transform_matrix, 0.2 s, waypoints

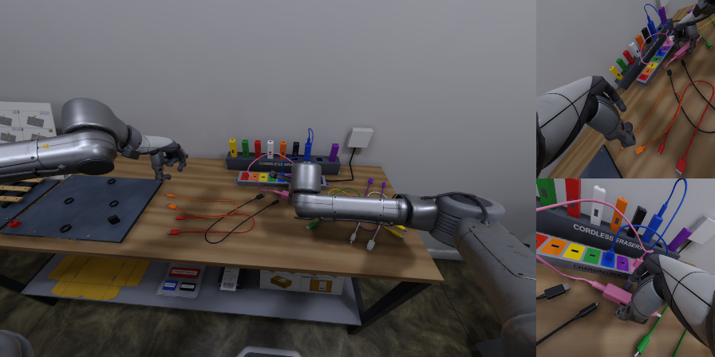R 636 -46 21, 6 19 -98, 94 -34 -1, 23, tips 14 23 134, 16 78 135, 7 47 79, -11 43 71. L 554 318 175, 0 1 -100, -91 42 0, 13, tips 16 -30 122, 18 -72 124, 7 -47 80, -10 -43 71. Base. Head 4 42. Camera 138 8 557, 74 5 -67, 7 -100 0
right matrix: 0.337 0.940 0.061 0.636 0.921 -0.342 0.186 -0.046 0.196 -0.007 -0.981 0.021; gripper: 0.023; thumb: 0.014 0.023 0.134; index: 0.016 0.078 0.135; middle: 0.007 0.047 0.079; ring: -0.011 0.043 0.071
left matrix: -0.423 -0.906 -0.002 0.554 -0.906 0.423 0.005 0.318 -0.004 0.004 -1.000 0.175; gripper: 0.013; thumb: 0.016 -0.030 0.122; index: 0.018 -0.072 0.124; middle: 0.007 -0.047 0.080; ring: -0.010 -0.043 0.071
base: 0.000 0.000 0.000
head: 0.074 0.737

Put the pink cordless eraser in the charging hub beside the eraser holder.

right matrix: 0.334 0.940 0.075 0.643 0.915 -0.342 0.212 -0.028 0.225 -0.002 -0.974 0.021; thumb: 0.014 0.024 0.134; index: 0.016 0.079 0.135; ring: -0.011 0.043 0.072
left gripper: 0.014; thumb: 0.016 -0.029 0.123; index: 0.017 -0.072 0.124; ring: -0.011 -0.043 0.072
head: 0.073 0.737
